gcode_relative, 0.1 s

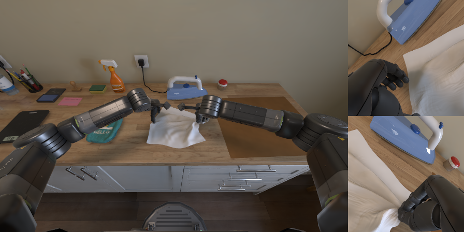R 503 -125 970, 0 -1 -100, 99 -10 0, 0, tips 14 42 124, 19 50 125, 4 52 126, -12 47 122, -28 49 110. L 534 95 968, -1 0 -100, -98 18 1, 58, tips 15 -10 124, 21 -83 125, 4 -83 126, -12 -84 122, -28 -86 109. Base. Head 0 48. Camera 72 0 1481, 67 0 -74, 0 -100 0

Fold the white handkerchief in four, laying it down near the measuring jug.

T2 G91 G1 X0.4 Y-2.3 Z-2.4 A0.0 B0.0 C-0.7 S57.8
